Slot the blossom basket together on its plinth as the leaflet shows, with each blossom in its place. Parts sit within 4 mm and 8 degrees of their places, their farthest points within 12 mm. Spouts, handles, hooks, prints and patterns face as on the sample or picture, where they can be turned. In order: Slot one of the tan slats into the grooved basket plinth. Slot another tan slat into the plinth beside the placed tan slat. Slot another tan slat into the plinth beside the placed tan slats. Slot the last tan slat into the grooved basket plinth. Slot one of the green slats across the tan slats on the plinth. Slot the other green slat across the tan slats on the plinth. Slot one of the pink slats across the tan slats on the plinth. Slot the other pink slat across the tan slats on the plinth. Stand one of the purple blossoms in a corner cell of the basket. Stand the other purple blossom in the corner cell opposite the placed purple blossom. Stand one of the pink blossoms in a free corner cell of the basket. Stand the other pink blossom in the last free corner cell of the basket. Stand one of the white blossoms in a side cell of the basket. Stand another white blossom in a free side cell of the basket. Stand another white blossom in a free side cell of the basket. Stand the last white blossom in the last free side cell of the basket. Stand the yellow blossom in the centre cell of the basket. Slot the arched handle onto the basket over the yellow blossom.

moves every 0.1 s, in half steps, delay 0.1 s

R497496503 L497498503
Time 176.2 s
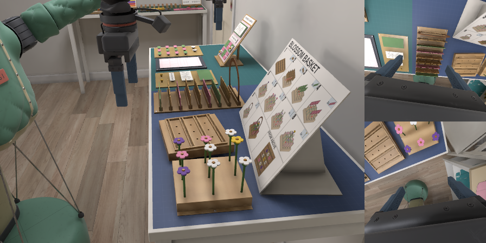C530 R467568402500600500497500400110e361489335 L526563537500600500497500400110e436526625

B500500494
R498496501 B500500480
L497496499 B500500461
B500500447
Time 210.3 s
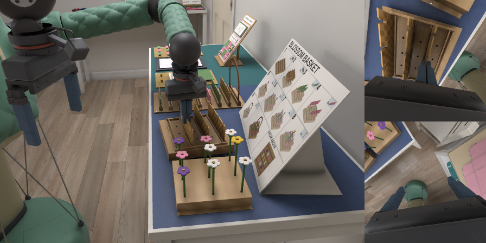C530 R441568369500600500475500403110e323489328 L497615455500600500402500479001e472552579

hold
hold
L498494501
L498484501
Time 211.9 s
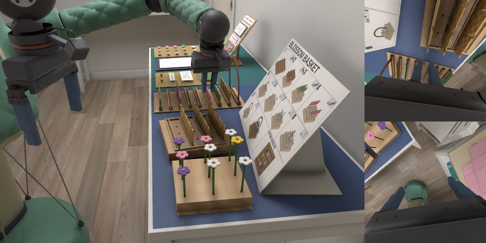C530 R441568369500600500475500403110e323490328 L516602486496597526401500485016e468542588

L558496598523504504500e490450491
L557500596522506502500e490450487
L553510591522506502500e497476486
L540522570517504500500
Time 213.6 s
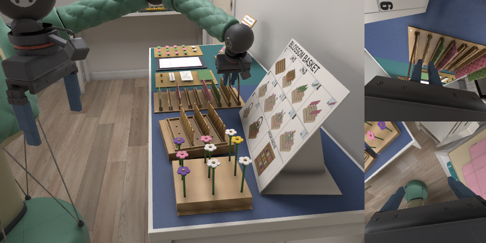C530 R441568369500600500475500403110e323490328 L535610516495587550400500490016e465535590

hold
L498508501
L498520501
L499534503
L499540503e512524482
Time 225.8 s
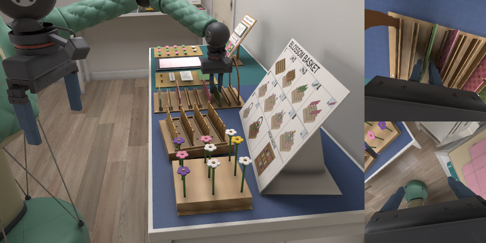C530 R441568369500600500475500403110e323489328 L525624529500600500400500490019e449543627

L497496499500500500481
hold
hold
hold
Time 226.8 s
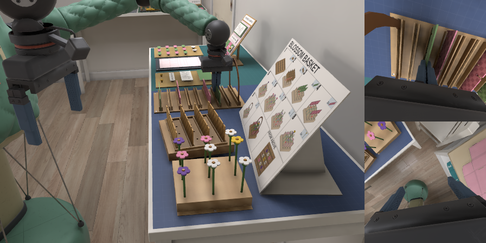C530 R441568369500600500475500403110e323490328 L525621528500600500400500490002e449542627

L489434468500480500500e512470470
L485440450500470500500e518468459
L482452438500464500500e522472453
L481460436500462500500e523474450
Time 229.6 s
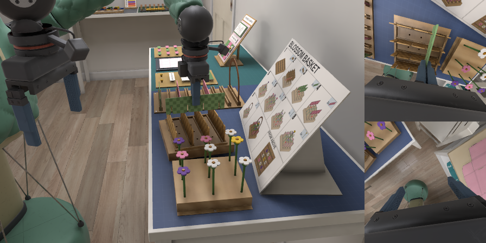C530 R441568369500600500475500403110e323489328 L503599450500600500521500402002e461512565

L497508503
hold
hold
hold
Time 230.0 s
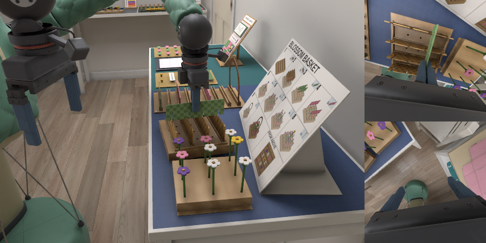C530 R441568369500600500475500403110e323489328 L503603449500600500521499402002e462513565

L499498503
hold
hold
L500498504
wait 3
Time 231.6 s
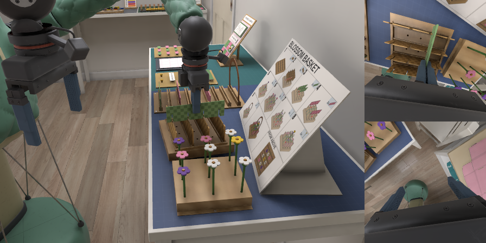C530 R441568369500600500475500403110e323489328 L504604450500600500521499402002e462514565

L497516503
L498516505
L496518506
L496518506
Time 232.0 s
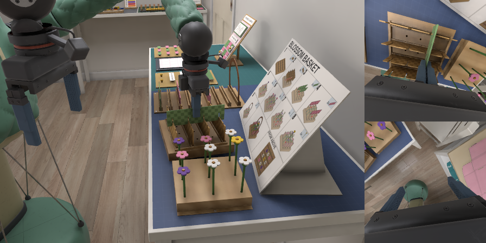C530 R441568369500600500475500403110e323489328 L504608450500600499521499402002e463516565

L495518504e508514482
L497518503
L497516503
L499516503
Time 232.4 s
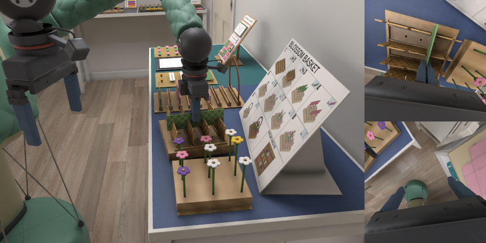C530 R441568369500600500475500403110e323489328 L503611450500600500521500402002e463516565

L499524503
L496530501502500499500
L496532501
L494530500
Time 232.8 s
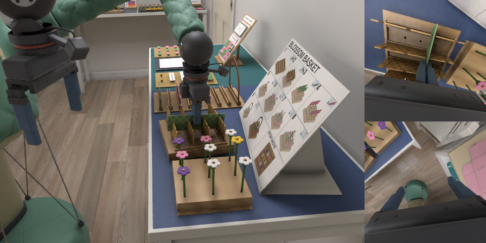C530 R441568369500600500475500403110e323489328 L504614451500600500521500402002e464518565

L492532501
hold
hold
hold
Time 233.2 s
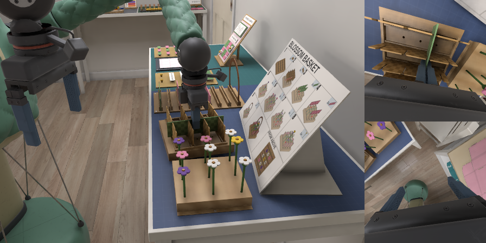C530 R441568369500600500475500403110e323489328 L503617450501600500521500402002e465519564

hold
L499498503500500500500
hold
hold
hold
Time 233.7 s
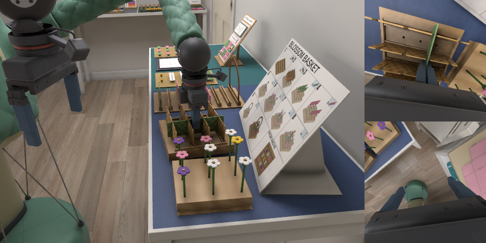C530 R441568369500600500475500403110e323489328 L503617450501600501521500402002e465519564

L497496503
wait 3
L499496503500500500517
hold
hold
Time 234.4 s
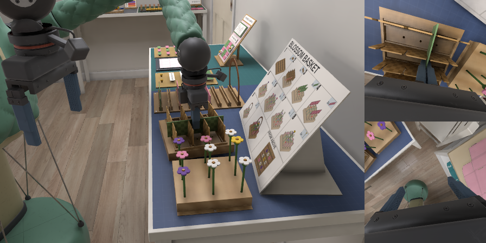C530 R441568369500600500475500403110e323489328 L503617450501600500521500402002e465519564

hold
hold
L498490501499500503500
L498478501
L500458504
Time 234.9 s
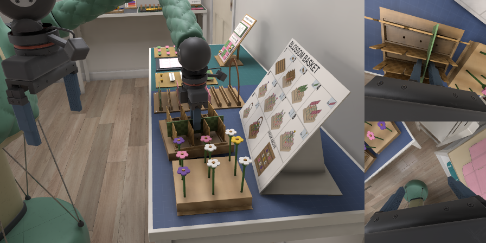C530 R441568369500600500475500403110e323489328 L503617450501600500521500402019e465519564

L497438508500502500500
L491432516500510500500e490482513
L485442532500520500500e489484526
L480458547500530500500
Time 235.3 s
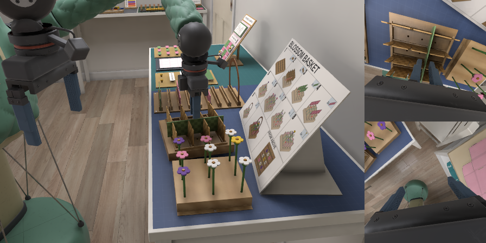C530 R441568369500600500475500403110e323489328 L503606452500600500518500402019e463516567

L475474557500534500500
L473486562500538500500
L472492560500538500500
L472496560501540502500e493514552
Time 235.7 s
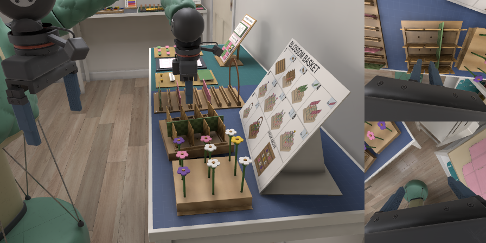C530 R441568369500600500475500403110e323489328 L498600462501600500495500400019e460514579

L472500560501540502500e492514550
L472502560500538500500
L472504560500538500500
L471504563500540500500
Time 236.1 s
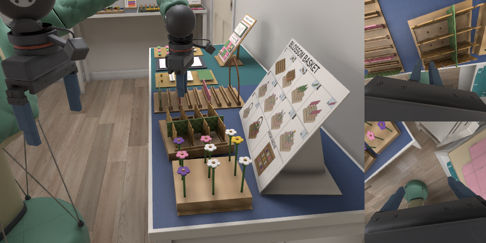C530 R441568369500600500475500403110e323490328 L493601474500600500468500405019e457516592

L472504560500538500500
L472504560500538500500e486520551
L473504558501538502500e485518549
L472504560501540502500e484522552
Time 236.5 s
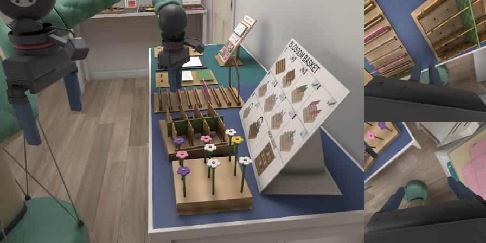C530 R441568369500600500475500403110e323490328 L488602486501600500443500418019e454520605

L472504560500540500500e483526554
L471504563500540500500e480526553
L472504560500538500500e479526551
L472506560500538500500e477524550
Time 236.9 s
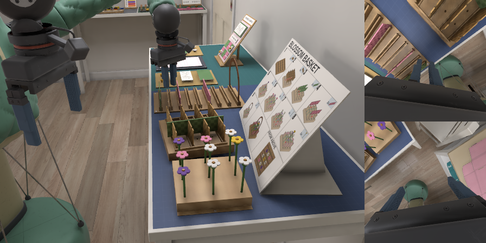C530 R441568369500600500475500403110e323490328 L482603498500600500423500437019e448524618

L472506560500538500500e477530550
L472508560501538502500e475530551
L472510560500540500500e472528550
L473512558500538500500e473530547
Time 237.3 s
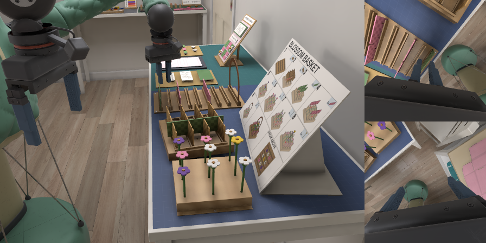C530 R441568369500600500475500403110e323490328 L477605510500600500408500460019e442529630

L473516558500536500500e473532545
L479524549500530500500
L483530534502522499500
L488530520502514499500
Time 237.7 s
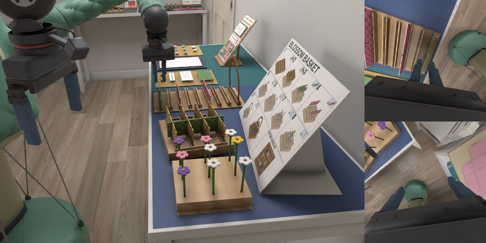C530 R441568369500600500475500403110e323490328 L472609521500600499401500484019e435535641

L494524507
L498512501
hold
hold
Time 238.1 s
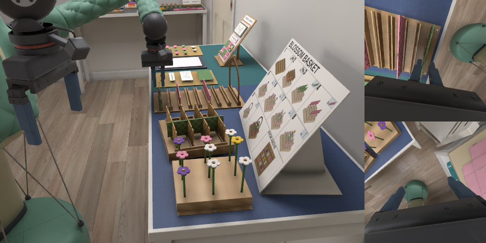C530 R441568369500600500475500403110e323490328 L471614524500600500400500490019e435538643

hold
L498498501
hold
L497498499
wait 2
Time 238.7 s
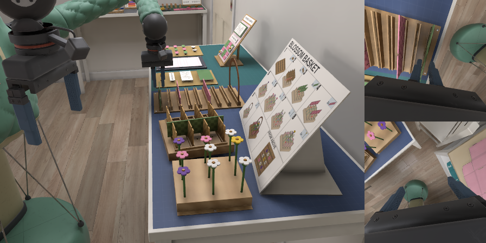C530 R441568369500600500475500403110e323490328 L471614524500600500400500490019e435538643

hold
L499508498
L501522497
L501534497
L499538498e516514487
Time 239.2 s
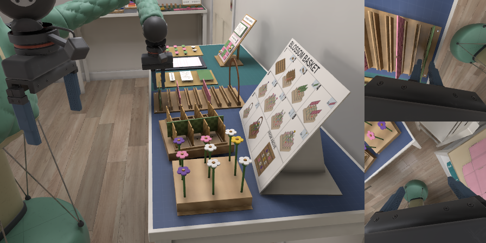C530 R441568369500600500475500403110e323490328 L471617523501600500400501490019e436539642

L498534501e513506489
L496522501e510506492
L496508501
L498500501
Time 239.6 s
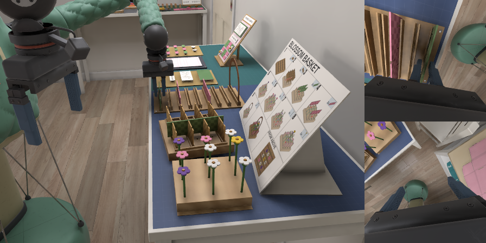C530 R441568369500600500475500403110e323490328 L471624523500600500400500490019e437540641

hold
L498498501500500500481
hold
hold
hold
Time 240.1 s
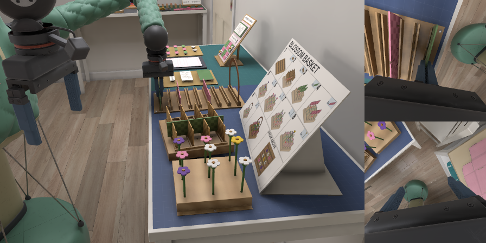C530 R441568369500600500475500403110e323490328 L471624523500600500400500490002e437541641

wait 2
L498482501
L500464500
L500446496500496500500
L504438488500490500500e505474485
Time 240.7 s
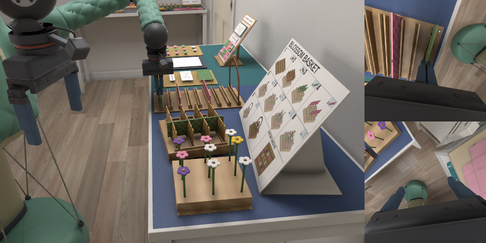C530 R441568369500600500475500403110e323490328 L471621523500600500400500490002e437540642

L509436475500480500500e514464471
L517440461500470500500e524462458
L522450453500464500500e531464449
L522464453500462500500e533470446
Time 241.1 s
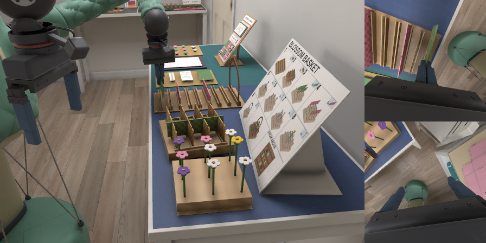C530 R441567369500600500475500403110e323490328 L474609518500600500403500477002e438533638

L523470450500462500500e534472444
L521474451500462500500e532474444
L521478451500462500500e531474443
L522480453499462498500
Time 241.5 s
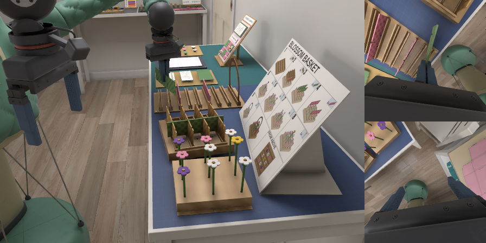C530 R441568369500600500475500403110e323490328 L479603508500600500413500452002e443527627

L523480450499460498500
L521482451497462499500
L522484453498462501500
L524482452500460500500e526480440
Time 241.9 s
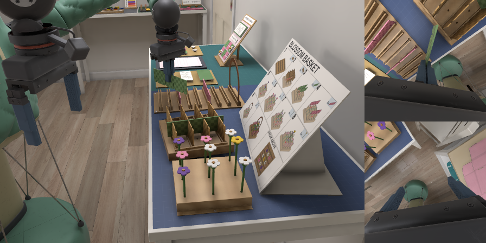C530 R441568369500600500475500403110e323490328 L483599498500600500429500430002e448522617

L522482453500460500500e524476435
L522480453499462498500
L522482453499462498500
L522482453500462500500
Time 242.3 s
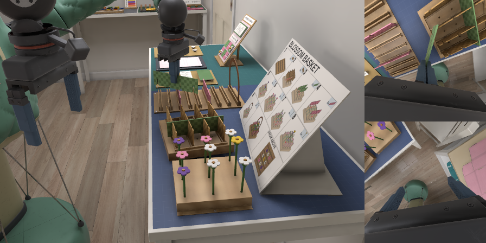C530 R441568369500600500475500403110e323490328 L488596487500600500451500413002e452517606

L522484453500462500500
L522484453499462498500e516484438
L522484453497460499500e516484436
L522486453498460501500e516488438
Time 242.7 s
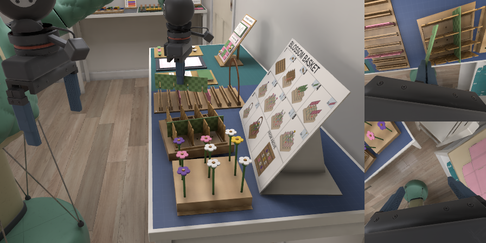C530 R441568369500600500475500403110e323490328 L493593477500600500477500403002e455513595

L523492454500462500500
L523500454500462500500
L520512458499466498500
L518522463499470498500
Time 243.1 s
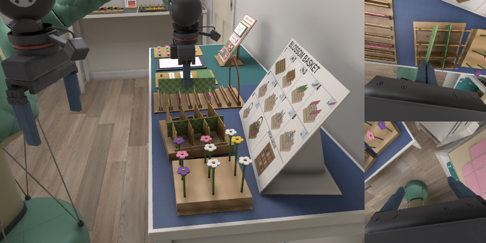C530 R441568369500600500475500403110e323489328 L498592467500600500505500400002e457510584

L512536476499478498500e518516454
L506544487500488500500e517520467
L501536497
L498522501
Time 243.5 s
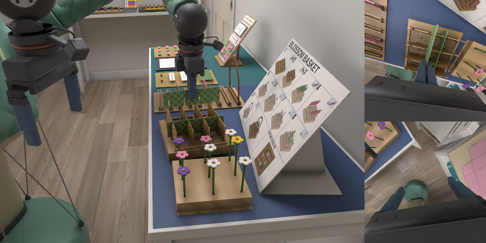C530 R441568369500600500475500403110e323489328 L501599461500600500521500402002e459511576

hold
L497502503
L499496503
hold
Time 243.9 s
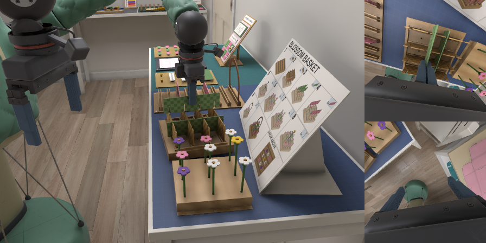C530 R441568369500600500475500403110e323489328 L501603461500600500521500402002e460513576

hold
hold
hold
L498496505
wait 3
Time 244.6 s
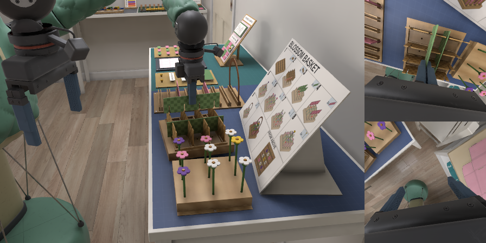C530 R441568369500600500475500403110e323489328 L501602461500600500521500402002e460513576

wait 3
L501502502
L501506502500498500500
L498512501
L498512501
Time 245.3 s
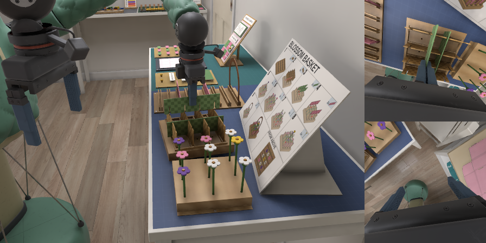C530 R441568369500600500475500403110e323489328 L501604461500600500521500402002e460513576

L499516503
L500516504
L498518505
L497520508e508514493
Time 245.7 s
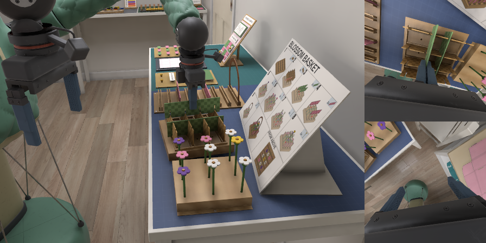C530 R441568369500600500475500403110e323489328 L501607461500600500522500402002e461515576

L496520506e507512491
L496520506
L497520503
L497522503
